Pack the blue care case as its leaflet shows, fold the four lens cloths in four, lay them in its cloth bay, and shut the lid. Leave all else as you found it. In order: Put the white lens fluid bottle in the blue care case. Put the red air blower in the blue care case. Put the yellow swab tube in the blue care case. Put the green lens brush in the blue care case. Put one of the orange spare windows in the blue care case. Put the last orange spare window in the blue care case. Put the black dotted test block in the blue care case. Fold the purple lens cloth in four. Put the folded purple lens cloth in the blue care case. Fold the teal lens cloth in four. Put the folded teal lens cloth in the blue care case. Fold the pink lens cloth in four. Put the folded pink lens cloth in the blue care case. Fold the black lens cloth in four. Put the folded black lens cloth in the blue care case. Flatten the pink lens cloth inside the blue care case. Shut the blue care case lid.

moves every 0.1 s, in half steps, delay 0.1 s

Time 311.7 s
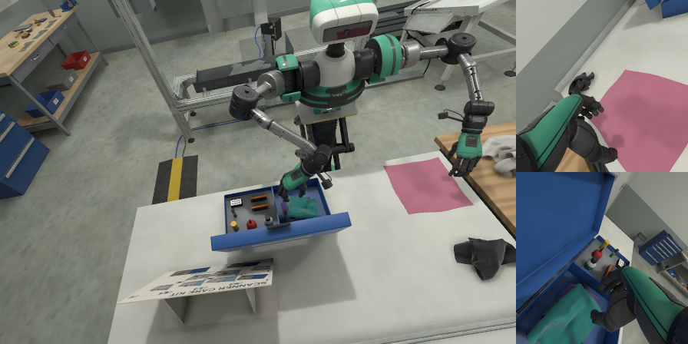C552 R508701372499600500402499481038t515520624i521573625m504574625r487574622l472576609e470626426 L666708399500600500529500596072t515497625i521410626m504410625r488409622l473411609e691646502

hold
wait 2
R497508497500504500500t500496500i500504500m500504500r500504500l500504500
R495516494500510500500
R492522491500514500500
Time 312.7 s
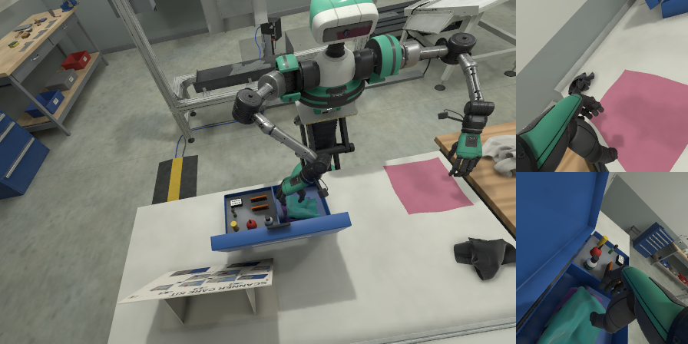C552 R506707369498600500400498494046t515516624i521577625m504577625r487578622l472580609e473630423 L666708399500600500529500596072t515497625i521410626m504410625r488409622l473411609e691646502

R493528492500512500500
R495532494500508500500
R497536497
R497536500e512508492
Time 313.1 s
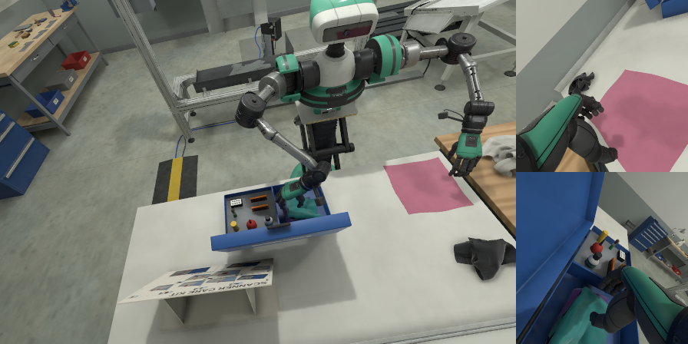C552 R505714368498600500400498500046t515516624i521577625m504577625r487578622l472580609e475634422 L666708399500600500529500596072t515497625i521410626m504410625r488409622l473411609e691646502

R498534501e510506494
R500526500e505510496
R500522503e500514497
hold
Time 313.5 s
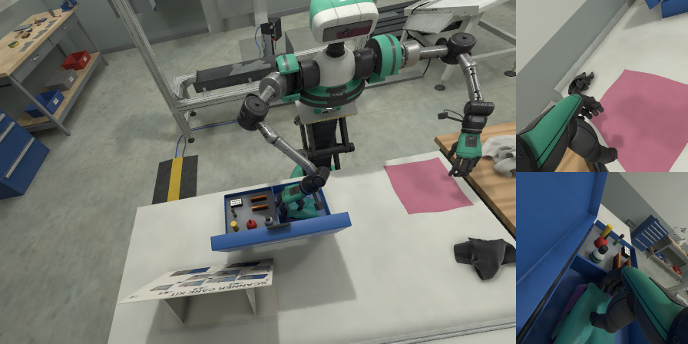C552 R505720368498600500400498500046t515516624i521577625m504577625r487578622l472580609e476635421 L666708399500600500529500596072t515497625i521410626m504410625r488409622l473411609e691646502

R500500500
hold
hold
R500502500t500506500i500494500m500495500r500494500l500493500
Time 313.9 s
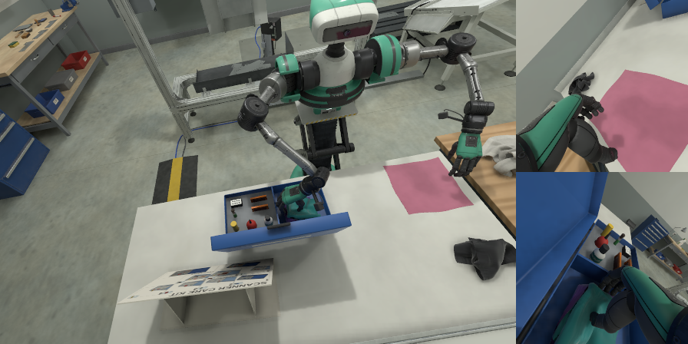C552 R505720368498600500400498500046t515516624i521577625m504577625r487578622l472580609e476635421 L666708399500600500529500596072t515497625i521410626m504410625r488409622l473411609e691646502

R500506500t500512500i500489500m500489500r500488500l500487500
Rt500512500i500488500m500488500r500487500l500487500
R500504500t500502500i500498500m500498500r500495500l500496500
Rt501512497i500493498m500497499r500495500l500496500
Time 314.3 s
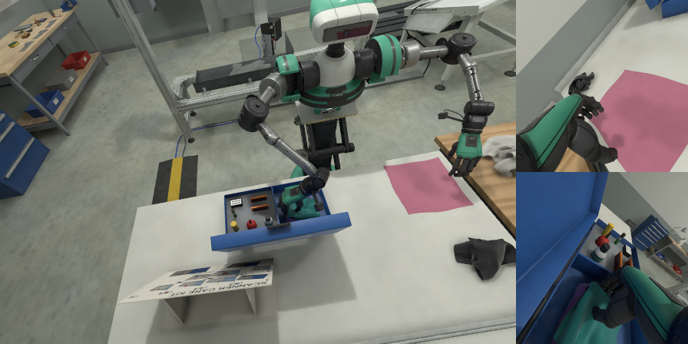C552 R505721368498600500400498500024t515527624i521566626m504567625r487565622l472567609e477636420 L666708399500600500529500596072t515497625i521410626m504410625r488409622l473411609e691646502

Rt503525491i499486495m500494497r500496500l500496500
Rt504533487i499481494m500490497
Rt503522490
Rt502515493m500495499r500497500l501498500
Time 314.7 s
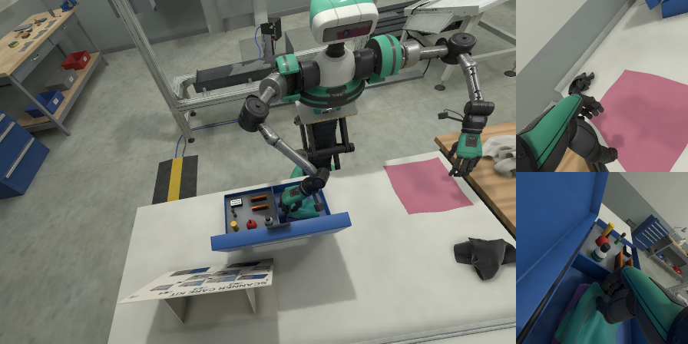C552 R505721368498600500400498500000t516546619i520559623m504559622r487561622l472563609e477636420 L666708399500600500529500596072t515497625i521410626m504410625r488409622l473411609e691646502

Rt502512495i500488497m500497500r500496500l501497500
Rt501507498i500490498m500498501l500497500
Rt500503500i500492498m500499501r500497499l500496500
Rt500500501i500494499r500497500
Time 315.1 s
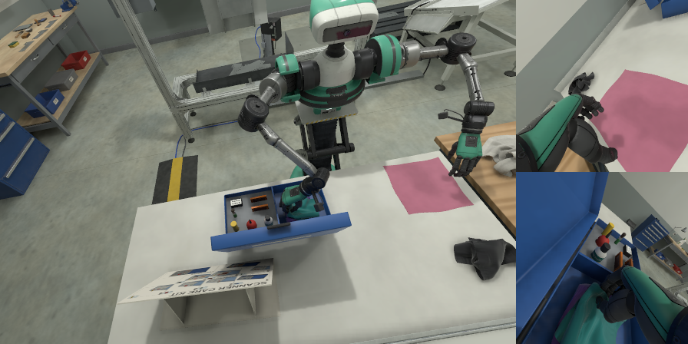C552 R505721368498600500400498500000t516545620i521558625m504558624r487557622l472559609e477636420 L666708399500600500529500596072t515497625i521410626m504410625r488409622l473411609e691646502

Rt499498501i500495499r500497500l500497500
Rt499496502i500496500m500500501r500497500
Rt500496502i500498500l500498500
Rt500496502m500501501
